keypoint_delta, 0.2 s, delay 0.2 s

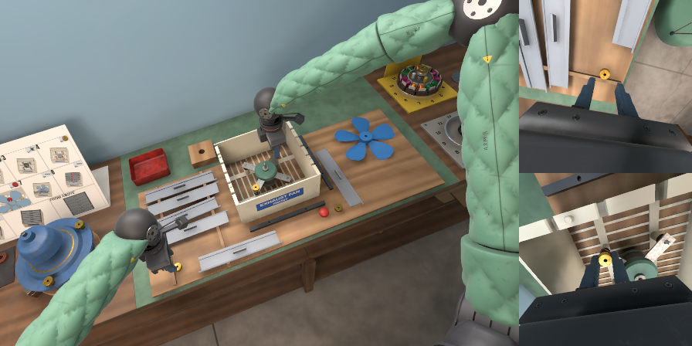R -41 800 658, 0 100 0, 31 0 -95, 22. L -337 797 297, 0 100 1, 34 1 -94, 37. Base. Camera 879, -9 81 58, 99 11 0

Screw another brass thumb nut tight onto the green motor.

R501500500462500487537500514 L501500501500500499500500499 B500500500
